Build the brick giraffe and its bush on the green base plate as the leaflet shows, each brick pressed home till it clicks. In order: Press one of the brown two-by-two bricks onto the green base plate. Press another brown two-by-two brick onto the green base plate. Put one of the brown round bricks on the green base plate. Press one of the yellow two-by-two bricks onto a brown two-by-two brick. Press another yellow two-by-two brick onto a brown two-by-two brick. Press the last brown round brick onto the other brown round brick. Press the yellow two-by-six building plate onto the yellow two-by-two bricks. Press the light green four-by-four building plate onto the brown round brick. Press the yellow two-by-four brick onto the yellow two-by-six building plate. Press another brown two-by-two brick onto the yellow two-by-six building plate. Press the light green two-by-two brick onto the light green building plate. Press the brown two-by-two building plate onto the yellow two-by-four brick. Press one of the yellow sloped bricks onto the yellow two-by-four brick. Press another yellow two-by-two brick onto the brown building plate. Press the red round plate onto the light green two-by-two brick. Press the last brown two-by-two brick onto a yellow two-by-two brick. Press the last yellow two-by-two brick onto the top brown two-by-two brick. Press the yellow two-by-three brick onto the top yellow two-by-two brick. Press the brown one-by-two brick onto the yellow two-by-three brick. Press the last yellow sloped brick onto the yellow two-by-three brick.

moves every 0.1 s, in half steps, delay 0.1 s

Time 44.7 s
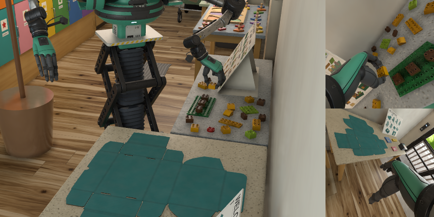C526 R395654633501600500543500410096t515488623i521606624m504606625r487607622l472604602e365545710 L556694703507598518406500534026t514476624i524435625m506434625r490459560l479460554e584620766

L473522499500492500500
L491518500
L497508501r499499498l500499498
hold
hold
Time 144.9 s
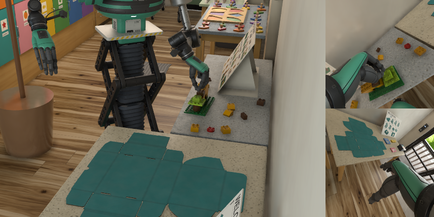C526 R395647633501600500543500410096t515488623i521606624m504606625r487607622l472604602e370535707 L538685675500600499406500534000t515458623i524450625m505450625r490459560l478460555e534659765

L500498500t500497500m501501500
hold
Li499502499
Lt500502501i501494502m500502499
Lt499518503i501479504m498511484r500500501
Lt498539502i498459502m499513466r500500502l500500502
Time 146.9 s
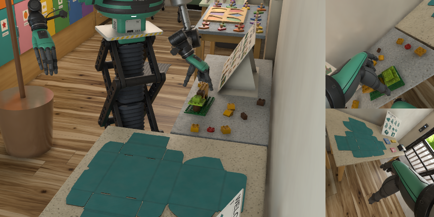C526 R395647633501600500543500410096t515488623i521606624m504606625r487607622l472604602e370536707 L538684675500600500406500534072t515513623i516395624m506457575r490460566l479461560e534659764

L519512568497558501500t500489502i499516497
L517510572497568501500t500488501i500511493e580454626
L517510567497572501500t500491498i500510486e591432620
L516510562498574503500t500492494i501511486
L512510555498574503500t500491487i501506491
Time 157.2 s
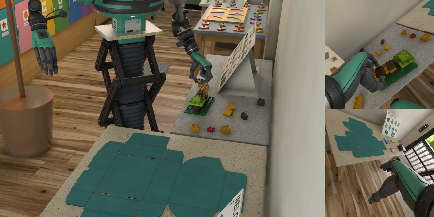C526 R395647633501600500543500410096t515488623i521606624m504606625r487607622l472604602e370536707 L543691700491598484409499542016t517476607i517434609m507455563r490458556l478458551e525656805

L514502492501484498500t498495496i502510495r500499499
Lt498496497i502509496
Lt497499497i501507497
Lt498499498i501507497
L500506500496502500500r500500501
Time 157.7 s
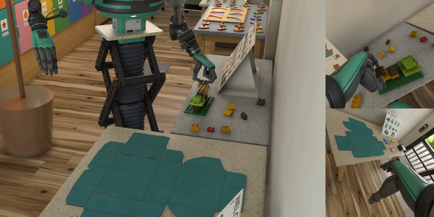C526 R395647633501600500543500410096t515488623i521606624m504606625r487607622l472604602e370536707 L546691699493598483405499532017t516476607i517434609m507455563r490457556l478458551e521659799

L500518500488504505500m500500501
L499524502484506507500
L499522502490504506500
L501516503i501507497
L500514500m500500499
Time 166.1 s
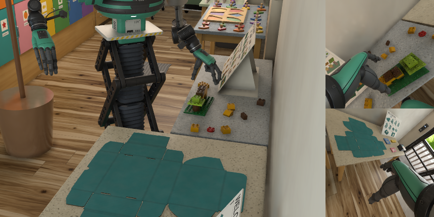C526 R395647633501600500543500410096t515488623i521606624m504606625r487607622l472604602e370536707 L548685698500600500411500545092t516507624i523401627m506400625r490460566l479461560e525660791

L538494482498570499500t499489500i500508499m500512500
L534496485498572499500t500495500i500511500m500511500
L531498485500572500500t500494500i500505500m500505500e586456526
L531498485499572502500i500504500m500503500e587450517
L531498485499570502500t500493500i500502500m500503499r500500499l500500499e583448508
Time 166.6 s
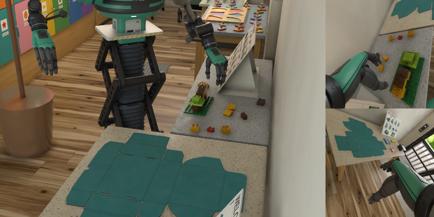C526 R395647633501600500543500410096t515488623i521606624m504606625r487607622l472604602e370536707 L557684693501600501454500589061t515492624i523416625m506417625r490460566l479461560e546652798

L528498486497570501500t500499500i500502500m500501500r500499500l500501500
L528500486497570501500t500496500i500503500m500503500r500500499
L530500487499570502500t500501500i500501500m500499500r500500501
L530502487499570502500e542472462
L530504487497572501500e529486450
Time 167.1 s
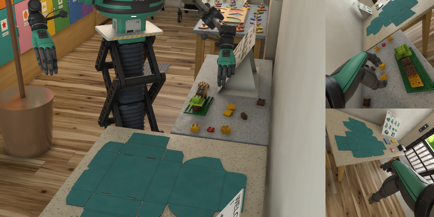C526 R395647633501600500543500410096t515488623i521606624m504606625r487607622l472604602e370536707 L565684689500600501518499598052t515487624i523419625m506420625r490460566l478461559e565639796

L528508486498572499500
L528510486500570500500
L528514486500570500500
L526518487498570499500
L522524489498570499500
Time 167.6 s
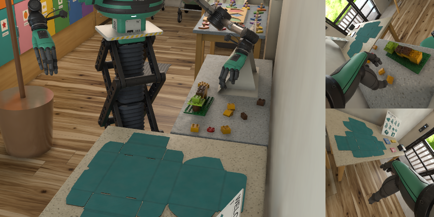C526 R395647633501600500543500410096t515488623i521606624m504606625r487607622l472604602e370536707 L573687686500600500574500567055t515488624i523419625m506418625r490460566l478461560e571637779

L519532490499570497500
L513540493499570497500
L507546495501566498500
L504548498501548498500
L500542500500526500500
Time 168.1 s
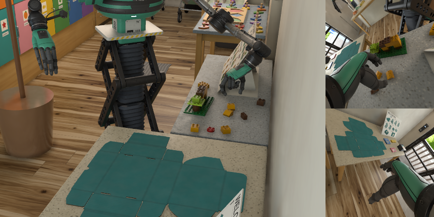C526 R395647633501600500543500410096t515488623i521606624m504606625r487607622l472604602e370536707 L577696684500600500600500509055t515488624i523419625m506418625r490460566l478461560e569634756

L499524502500510500500
L502508501
hold
L500500500
L498502499t500497500i500503500m500502500
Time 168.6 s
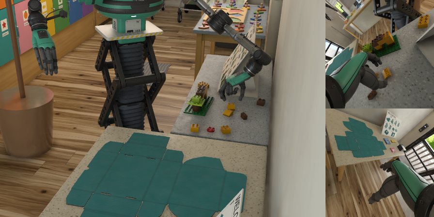C526 R395647633501600500543500410096t515488623i521606624m504606625r487607622l472604602e370536707 L577702684500600500600500497055t515488624i523419625m506418625r490460566l478461560e567634751

L497520501t500495500i500505500m500505500
L494540503
L494544503500498500500t500496500i500505500m500505500
L497538501t500496500i500505500m500505500
L498524499t500496500i500505500
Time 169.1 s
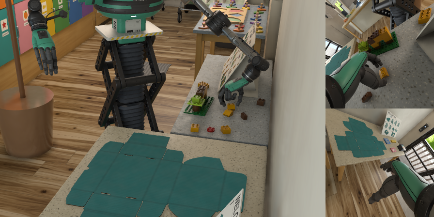C526 R395647633501600500543500410096t515488623i521606624m504606625r487607622l472604602e370536707 L576708684499600500600501498045t515483624i523424625m506423625r490460566l478461560e565635749

L501510498t500496500i500505500m500504500
Lt500496500i500505500m500504500
Lt500496500i500505500m500504500
Lt500495500i500505500m500504500
Lt500495500i500505500m500504500
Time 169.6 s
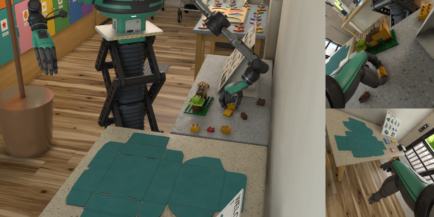C526 R395647633501600500543500410096t515488623i521606624m504606625r487607622l472604602e370536707 L576711684500600500600500498032t515478625i523432626m506430625r490460566l478461560e564635747

Lt500499500i500501500m500504501
Lm500504500
L499498502t500493498i500504499m500502499r500500499
L499476502t501480495i499510497m500506497r500500497l501499498
L500448500t502469490i498516495m500511495
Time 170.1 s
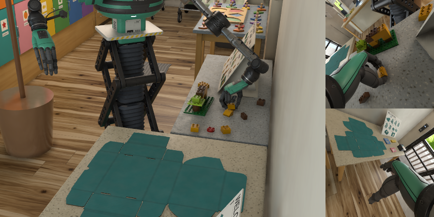C526 R395647633501600500543500410096t515488623i521606624m504606625r487607622l472604602e370536707 L576711684500600500600500498028t515477625i524434626m506433625r490460566l478461560e564635748

L502422501500492500500t503467488i498517494m500514494r500500497l501499497
L498410503500480500500t504469489i498517494r500500497
L494420506500458500500r500500497l501500498
L491440508501440503500r500500497l500500498
L487456511501430503500t504469489r500500497l500500498
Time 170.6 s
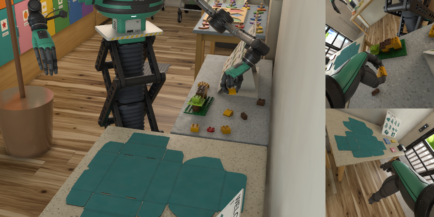C526 R395647633501600500543500410096t515488623i521606624m504606625r487607622l472604602e370536707 L576693684501600500599499514026t515475624i524435625m507433625r490460562l479460556e570635760

L482464515501428503500e509502594
L478472518499428502500r500499497l500499498
L476478518499430502500
L474484517499430502500
L474488517502428501500t505469489r500499498l500499498
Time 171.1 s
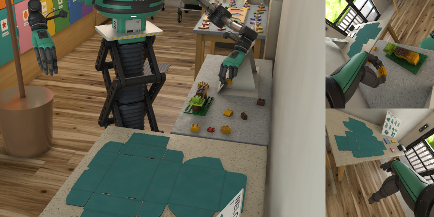C526 R395647633501600500543500410096t515488623i521606624m504606625r487607622l472604602e370536707 L570683689500600500565500576026t515475624i524435625m507433625r490459558l478459553e571636784

L473492519501428503500e483496566
L473494519499430502500e474506559
L473496519500430500500i497517494r499498499e463518548
L473498519500428500500e453532535
L473500519500428500500e441544524
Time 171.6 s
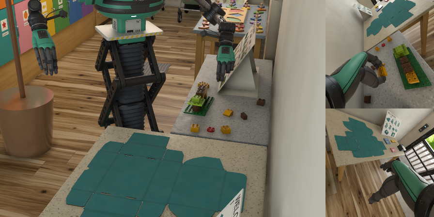C526 R395647633501600500543500410096t515488623i521606624m504606625r487607622l472604602e370536707 L563681694500600500505500600026t516475624i524435625m507434625r490457556l478459551e566636801

L475502520502428501500
L475502520502428501500
L472502521502428501500
L471502523503428499500
L468504523503428499500
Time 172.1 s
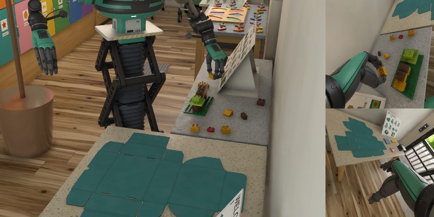C526 R395647633501600500543500410096t515488623i521606624m504606625r487607622l472604602e370536707 L556681699500600499443501582026t516475624i524435625m507434625r490457556l478458551e548649804

L466510524502428501500
L463514525502430501500
L470524520503442499500
L480530511503458499500
L488522505504478500500
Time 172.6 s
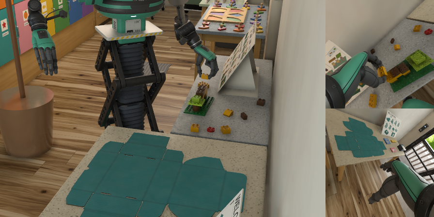C526 R395647633501600500543500410096t515488623i521606624m504606625r487607622l472604602e370536707 L549684706501600499407502536026t516475624i524435625m507434625r490457556l478458551e528658799

hold
L500502500502500501500
hold
L500504500
L498516499
